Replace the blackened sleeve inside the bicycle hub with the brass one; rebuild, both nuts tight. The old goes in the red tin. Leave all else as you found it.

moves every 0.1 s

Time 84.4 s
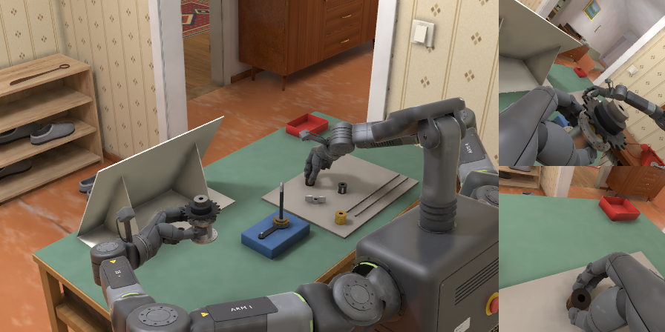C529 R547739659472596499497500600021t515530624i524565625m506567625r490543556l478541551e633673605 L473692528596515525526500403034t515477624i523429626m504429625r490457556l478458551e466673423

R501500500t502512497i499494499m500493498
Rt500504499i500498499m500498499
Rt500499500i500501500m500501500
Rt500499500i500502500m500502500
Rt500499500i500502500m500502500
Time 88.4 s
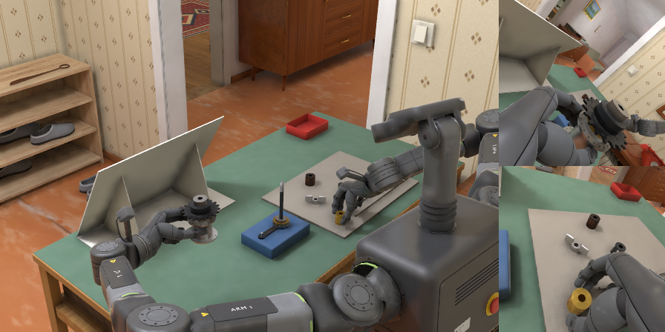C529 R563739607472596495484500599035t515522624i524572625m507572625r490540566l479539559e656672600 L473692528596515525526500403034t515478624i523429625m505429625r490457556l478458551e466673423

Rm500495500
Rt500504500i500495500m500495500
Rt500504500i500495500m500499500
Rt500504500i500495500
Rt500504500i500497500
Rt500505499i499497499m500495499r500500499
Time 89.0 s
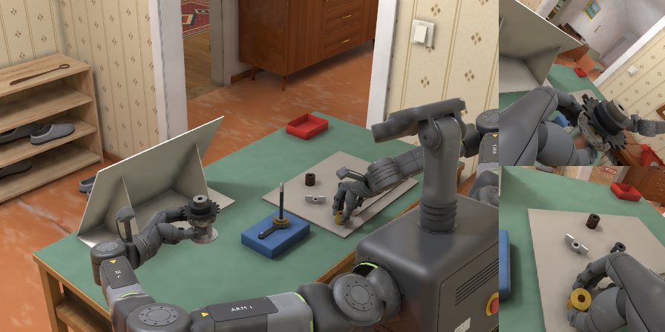C529 R563739607472596495484500599025t515527625i524566626m507569626r490540566l479539559e656672600 L473692528596515525526500403034t515478624i523429625m505429625r490457556l478458551e466673423

Rt501511497i498494498m499492498r500500497l501501498
Rt501516495i498491497m499490497
Rr500500497l501500497
Rt502517495i499491498m500491497r500500497l500500498
R502498500l500500498
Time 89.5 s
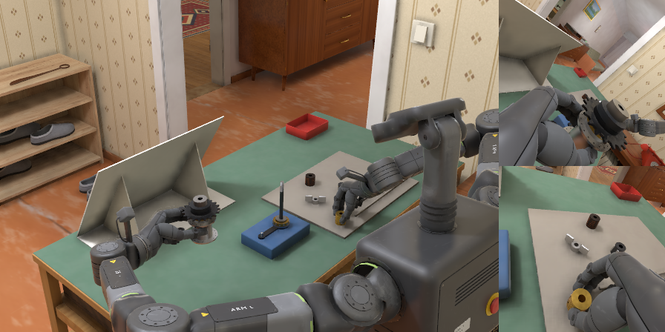C529 R563739607472596495484500599022t515528624i524565625m506567625r490540562l479540556e656672600 L473692528596515525526500403034t515478624i523429625m505429625r490457556l478458551e466673423

R502493500r500500497l500500498
R501484500
R501469500i499491497r500501497l500501498
R501456500
R501450499r500501497l500501498e507481494
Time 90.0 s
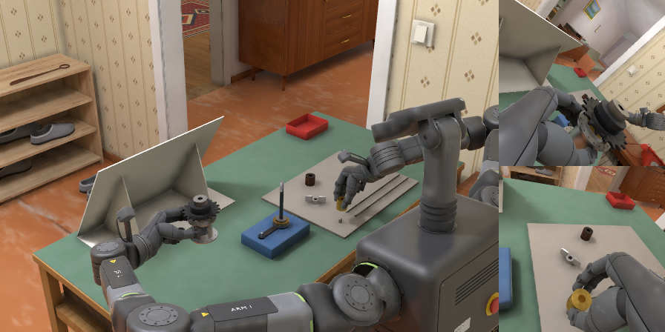C529 R564725607472596496484500599022t515528624i524564625m506566626r490541558l478541553e658669599 L473692528596515525526500403034t515478624i523429625m505429625r490457556l478458551e466673423

R501449499
R500447500
R499448499500499499500r499501499l500501499
R493451497e491478497
R484454495500498500500e482474498
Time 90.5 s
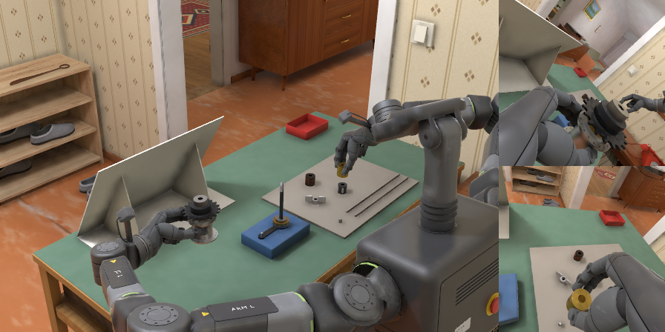C529 R561698607473596495483500599022t515528624i524564625m506566626r490542556l478542551e658658596 L473692528596515525526500403034t515478624i523429625m505429625r490457556l478458551e466673424

R470466492500493500500e473476501 Lt506462485i499520494
R458478489500487500500
R452492487500486500500
R451499486500487501500
R451502486501487501500e459493503
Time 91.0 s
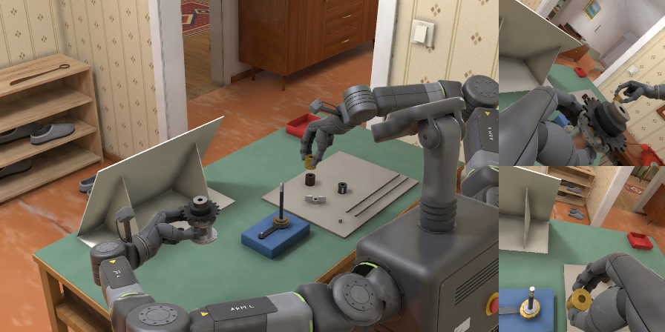C529 R537691600475596489462501593022t515528624i524564625m506566626r490542556l478542551e639650598 L473692528596515525526500403034t513477624i524429625m506428625r490457556l478458551e466673424

R454503487501488501500e462494501
R473502492500492501500
R492500497
hold
Lt509462485m499517494
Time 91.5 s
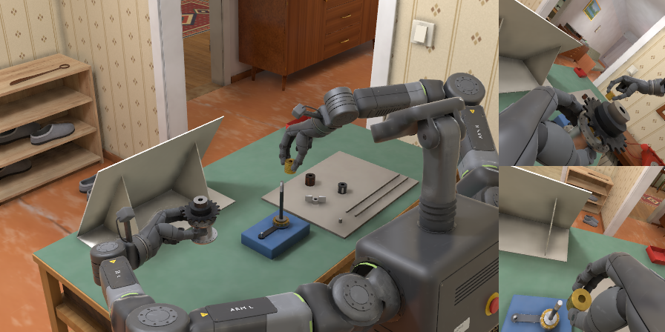C529 R527692597476596487453500588022t515528624i524564625m506566626r490542556l478542551e629648598 L473692528596515525526500403034t513477624i524429625m506428625r490457556l478458551e466673423

hold
hold
R496502498
R493505496
R491506495
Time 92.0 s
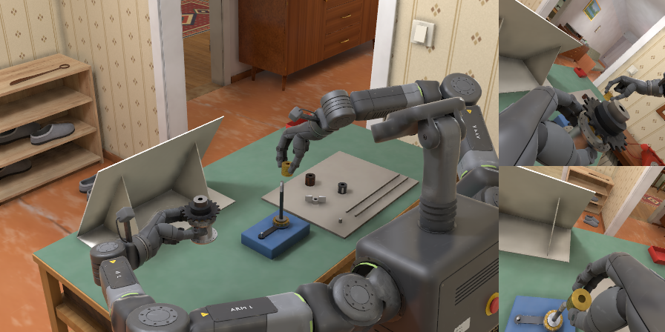C529 R524694596476596487453500588022t515528624i524564625m506566626r490542556l478542551e626648599 L473692528596515525526500403034t515477624i524429625m505429625r490457556l478458551e466673423

R492505496
R494506497
R497507498
R500507499
R501506499
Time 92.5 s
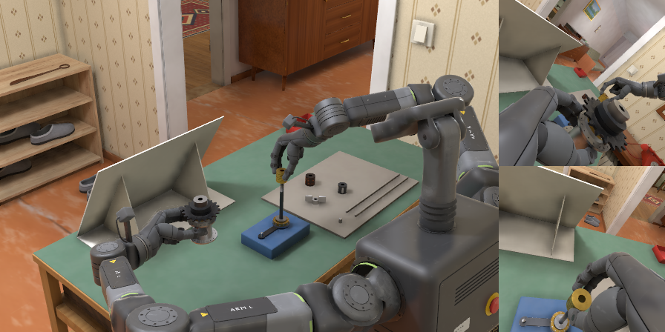C529 R521698595476596487453500589022t515528624i524564625m506566626r490542556l478542551e622650599 L473692528596515525526500403034t515477624i524429625m505429625r490457556l478458551e466673423

R502505500
R502504500
hold
hold
R501499499
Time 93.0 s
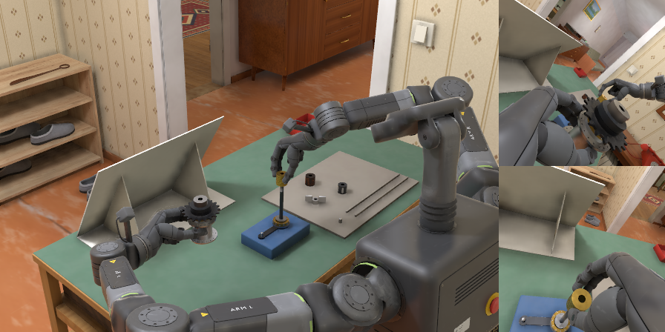C529 R521700595476596487454500589022t515528624i524564625m506566626r490542556l478542551e622651599 L473692528596515525526500403034t515477624i524429625m505429625r490457556l478458551e466673423

hold
R502500500
R502508500
R502516500
R502516500
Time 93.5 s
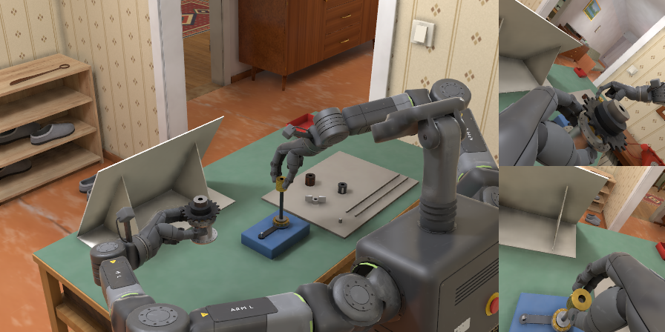C529 R521705595476596487453500588022t515528624i524564625m506566626r490542556l478542551e622653600 L473692528596515525526500403034t515477624i524429625m505429625r490457556l478458551e466673423

R502511500e498503501
Re499500500
hold
hold
R502499500
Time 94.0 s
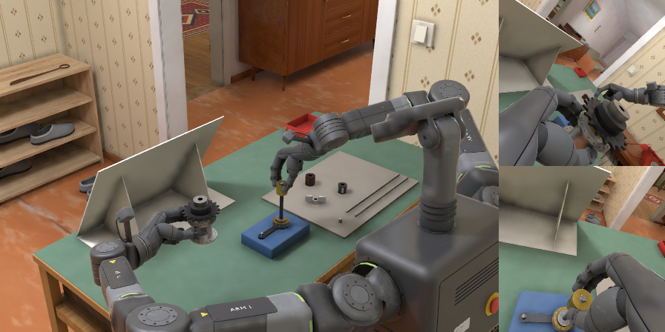C529 R521707595476596487453500589021t516529624i524563625m506566625r490542556l478542551e622653600 L473692528596515525526500403034t515477624i524429625m505429625r490457556l478458551e466673423

R502501500
R502511500 Lt509462485i497520494
R502523500
R502529500
R502529500e494512503
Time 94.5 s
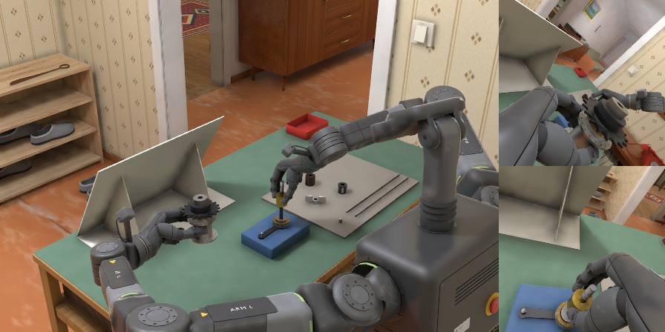C529 R521716595476596487453500588021t516529624i524563625m506566625r490542556l478542551e621658602 L473692528596515525526500403033t517478624i522429625m505430625r490457556l478458551e466673423

R502527500e496510503 Lm501514495
R502522500t500517495m500491497r500501499e495511503
R502515500e495508501 Lt505462485
R502509500
R502503500
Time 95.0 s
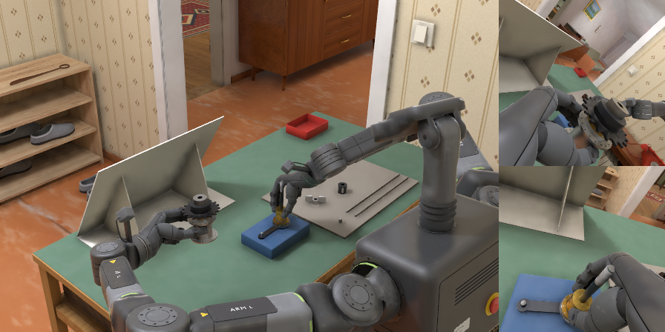C529 R521727595476596487453500588021t515529624i524563625m507566625r490543556l478542551e619662603 L473692528596515525526500403034t517478624i522429625m505430625r490457556l478458551e466673423

Lt504462485
hold
hold
R502500500t501509498i499497499m500495498
Rt500501500i500500501m500499500
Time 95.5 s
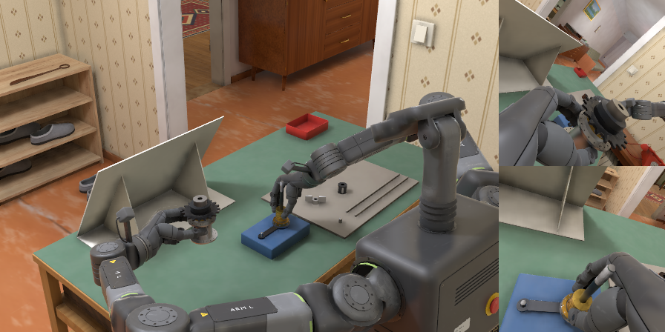C529 R521727595476596487453500589021t515529624i524563625m507566625r490543556l478542551e619662603 L473692528596515525526500403034t515478624i523429625m505429625r490457556l478458551e466673423

Rt500499500i500501500m500501500
Rt500499500i500502500m500502500
R501500500t500498500m500502500
Rt500498500i500503500m500503500
Rt500494500i500506500m500504500r500499504l501498502
Rt500495500i500506500r500499503l500499502
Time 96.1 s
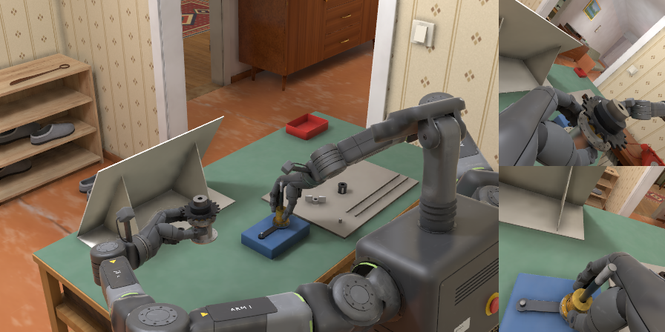C529 R521728595476596487454500589030t515524624i524567625m507571626r490542556l478541552e619663603 L473692528596515525526500403034t515478624i523429625m505429625r490457556l478458551e466673423

Rt500497500m499502500r500498507l501498505
Ri500502500r500499504l500500504
R502487500l500499503
R502467500r500500502l500500502
R501452499r500500502
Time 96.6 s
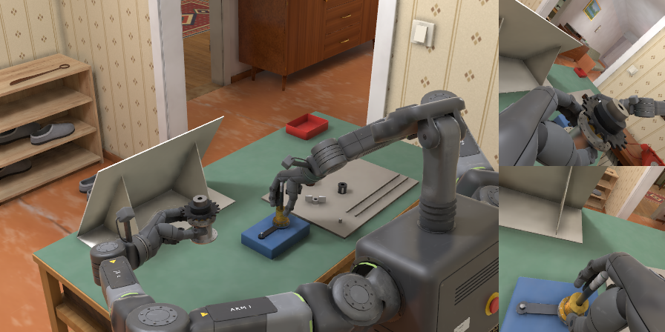C529 R521724595476596487454500589036t515521624i524572625m506572626r490541562l478540557e620660603 L473692528596515525526500403034t515478624i523429625m505429625r490457556l478458551e466673423

R501448499r500500502l501500502e505475492
R503450502r500500502e507476492
R506450506e509481493
R515461515501501498500l500500501e516486495
R527478528502503496500r500500501
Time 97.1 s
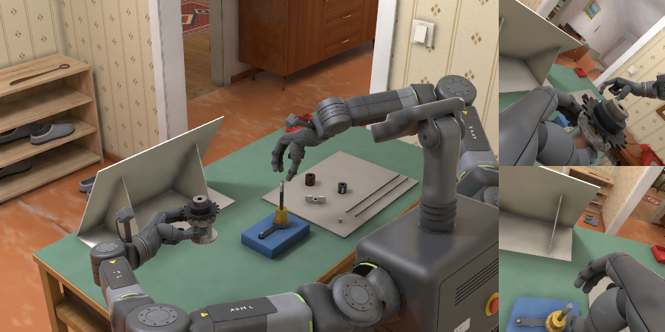C529 R524696598477596488454500589036t515521624i524572625m506572626r490541565l479539559e625649599 L473692528596515525526500403034t515478624i523429625m505429625r490457556l478458551e466673423

R535493536502503495500
R538500539502503494500 Lt505462485i499520494m500515495
R538501540503503494500e527508501
R537501539503503494500e525505499
R537501539503503494500e524507499
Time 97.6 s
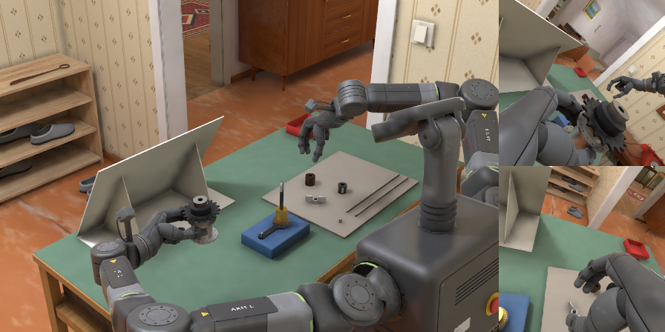C529 R543696619486599493459501591036t515521624i524572625m506572626r490541566l478539560e640652599 L473692528596515525526500403034t513477624i524429625m506428625r490457556l478458551e466673423

R538501540503504495500e522508499 Li498519494m500517494
R538503541503504494500e520509499
R537503539503503494500e517507498
R535510537502503494500e515509499
R532521533502503495500e513512500 Lt509462485
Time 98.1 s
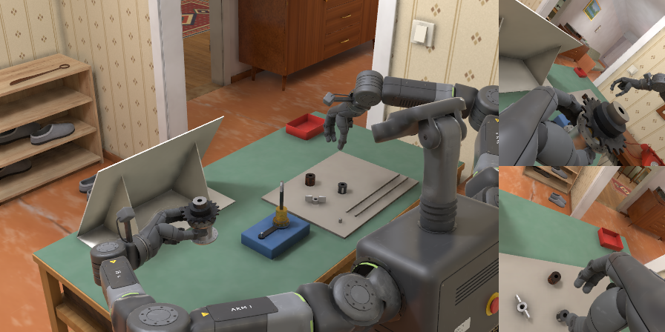C529 R563698640497600498465501594036t515521624i524572625m506572626r490541566l478539560e650657599 L473692528596515525526500403033t512477624i524429625m506428625r490457556l478458551e466673423

R524534525502502496500
R515546514
R506551505501501500500
R503553500e500516504
R501541498 Lt510462485
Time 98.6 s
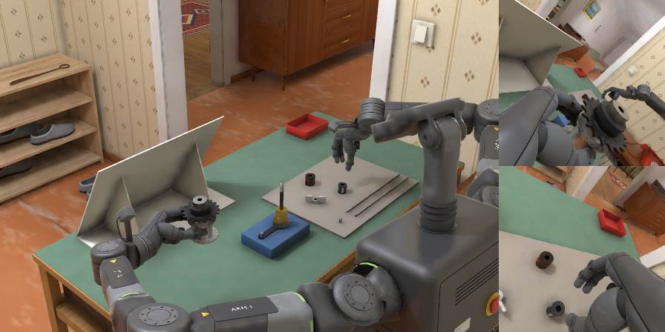C529 R570723648500600500467500594036t515521624i524572625m506572626r490541566l478539560e654666600 L473692528596515525526500403034t513477624i524429625m506428625r490457556l478458551e466673423

R501519498
hold
hold
hold
hold
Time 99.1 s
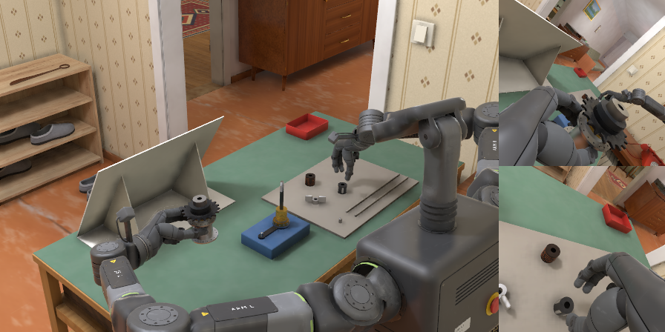C529 R570728648500600500467500594036t515521624i524572625m506572626r490541566l478539560e653668600 L473692528596515525526500403034t516477624i523429625m506429625r490457556l478458551e466673423

R501510500
R502521500
R502522500
R501516500
R501513499
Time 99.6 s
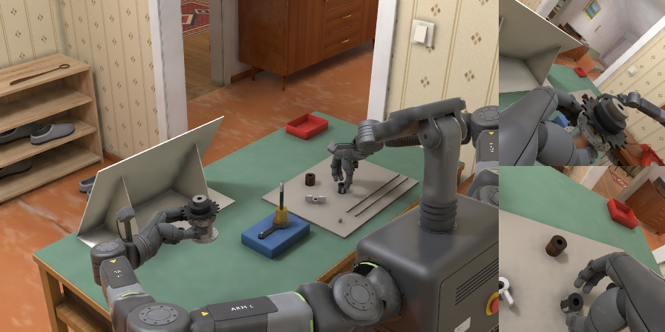C529 R570736648500600500467500594036t515521624i524572625m506572626r490541566l478539560e653671601 L473692528596515525526500403034t516477624i523429625m506429625r490457556l478458551e466673423

R501512499
R501507499
hold
hold
hold
Rt500505500i500496500m500494500
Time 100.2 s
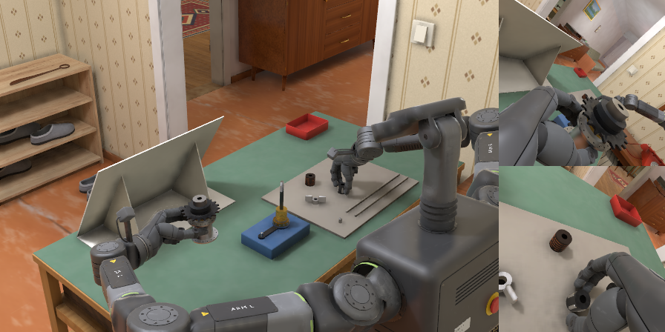C529 R570740648500600500467500594036t515521624i524572625m506572626r490541566l478539560e652672602 L473692528596515525526500403034t516477624i523429625m506429625r490457556l478458551e466673423

hold
Rt500505500i500496500m500494500
Rt500504500i500496500m500494500
Rt500504500i500496500m500494500
Rt500504500i500496500m500499499
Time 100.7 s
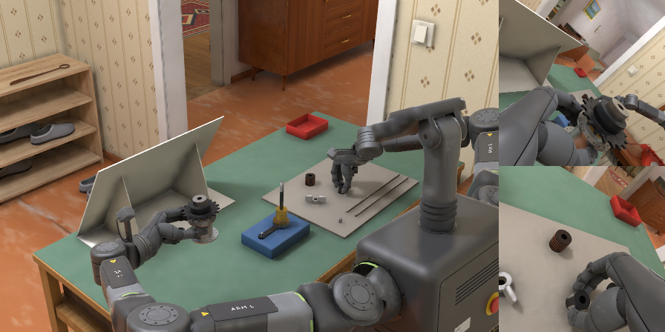C529 R570740648500600500467500594022t515528625i524565625m506564626r490541566l478539560e652672602 L473692528596515525526500403034t516477624i523429625m506429625r490457556l478458551e466673423

Rt500499500i500496500
Ri500498500
Rt500507498i499498499m500494498r500500499l501500499
Rt501513497i499496499m500492498r500500497l501500497
Rt501509498i499497499m500494499
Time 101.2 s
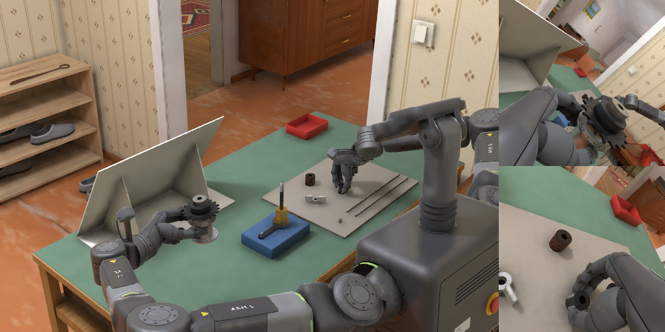C529 R570740648500600500467500594020t515529624i524563625m506563625r490540564l479539558e652672602 L473692528596515525526500403034t516477624i523429625m506429625r490457556l478458551e466673423

Rt501510498i499496499r500500497
R501496499t501511497m500493498r500500497l501500498
R501490499t501513497i499495499l501500498
R501478500i499494498m500492497r500500497l500500498e502490498
R501463500l500500498e503485497 Le501497501
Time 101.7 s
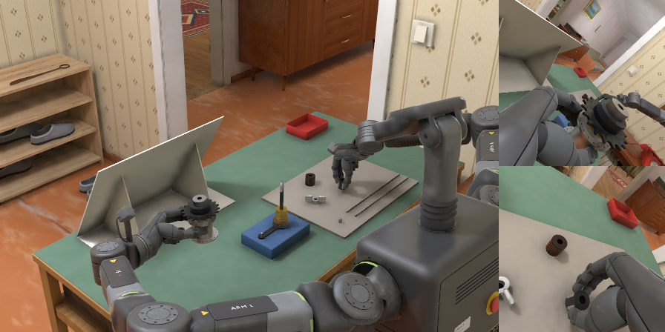C529 R570734648500600500467500594020t515529624i524563625m507563626r490540560l479540555e653671601 L473692528596515525526500403034t516477624i523429625m506429625r490457556l478458551e466673423

R501453499t501514496m499491497r500501497l500500498e503485496
R501451499t501516495i499493498m499491496l500501498e503486496
R501449499t501518495m499490496r500501498l500501498e501484496 Lt506462485
R501450499r500501498e499483496
R499450497l500501499e495483497
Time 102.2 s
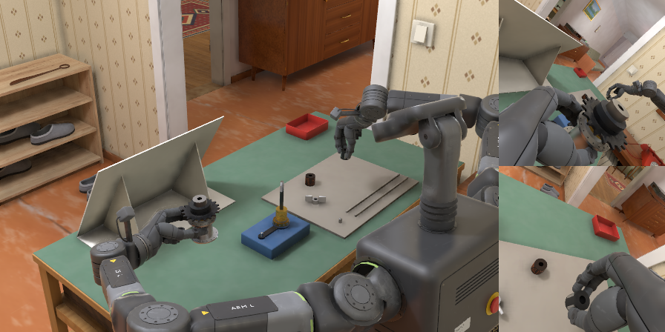C529 R570708647500600500467500595019t515529624i524563625m505563625r490542557l478541552e654662599 L473692528596515525526500403034t515477624i523429625m506429625r490457556l478458551e466672423

R494452493e493483497
R486457484500497500500t500517495r499501499l500501499e488482498
R479467474500491500500e487483498
R472479468500488500500
R468491464500487500500
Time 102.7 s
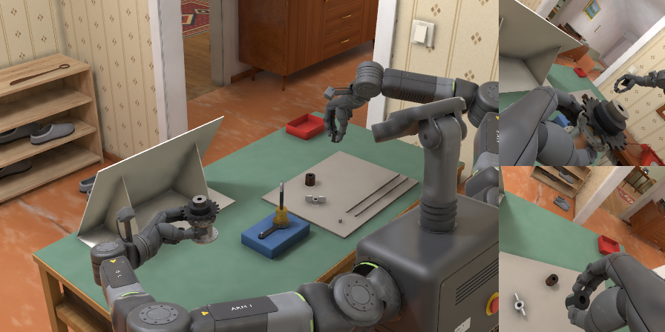C529 R559691636500600500455500589019t515529624i524563625m505563625r490542556l478542551e649654598 L473692528596515525526500403034t514477624i523429625m506429625r490457556l478458551e466673424

R467498462500488500500
R467501462500488500500
R467501462500488500500e478492501
R468501462500488501500e477492500
R468500462500488501500e475492499
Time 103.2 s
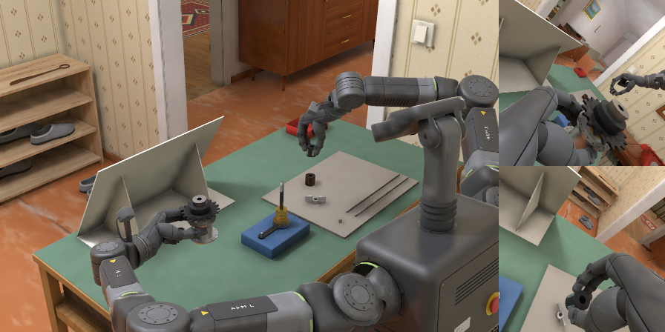C529 R540692615500600501436500577019t515529624i524563625m505563625r489542556l478542551e637650599 L473692528596515525526500403034t514477624i523429625m506429625r490457556l478458551e466672423

R468501462499488500500e472493499
R467500462500488500500e470493498
R468501463500489501500e470494497
R475501471500491501500
R489499486
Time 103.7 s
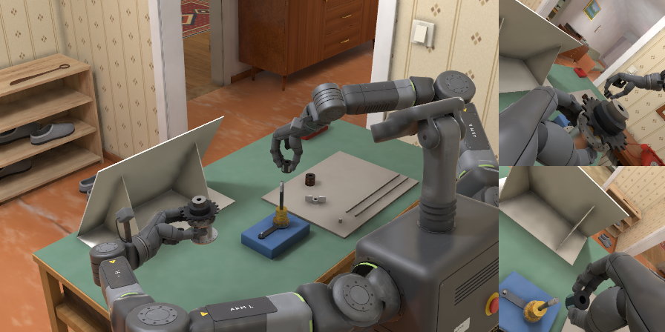C529 R524693598500600501423500564019t515529624i524563625m505563625r489542556l478542551e622646597 L473692528596515525526500403034t514477624i523429625m506429625r490457556l478458551e466673423

hold
R503498500
hold
R500501498 Lt508462484m499517493
R497505495t499517495r500501500
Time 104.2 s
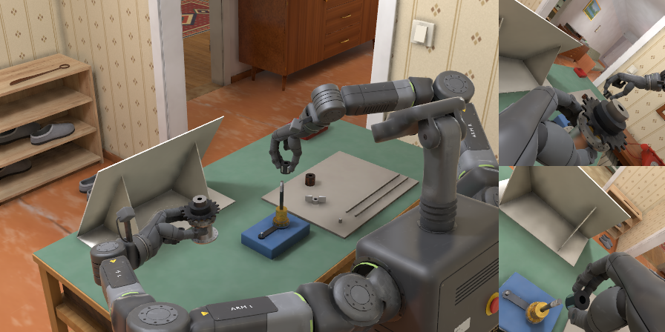C529 R523694597500600501423499564019t515529624i524563625m505563625r489542556l478542551e621647597 L473692528596515525526500403034t515477624i523429625m505429625r490457556l478458551e466673423

R496508493
R497509494
R499509496
R501507499
R502506500
